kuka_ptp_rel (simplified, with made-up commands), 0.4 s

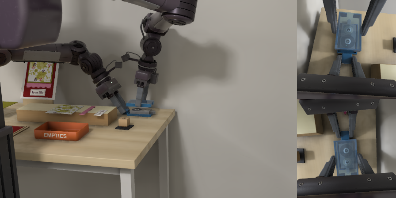R joints 67 40 -84 79 -71 -5 28, 513 -176 852, -3 21 -98, 99 13 0, 53. L joints 39 8 -52 65 -58 -26 25, 504 -107 818, 7 -57 -82, -99 -13 0, 25. Torso joints 788. Base. Camera -826 -788 1223, 89 39 -24, 39 -92 -3

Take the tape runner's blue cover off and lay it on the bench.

R: PTP_REL {A1 -0.15, A2 7.82, A3 2.65, A4 13.68, A5 -3.10, A6 -1.11, A7 5.85}
R: GRIP(43.3)
L: PTP_REL {A1 -0.07, A2 0.16, A3 0.08, A4 0.60, A5 -0.22, A6 -0.24, A7 0.36}
L: GRIP(57.9)
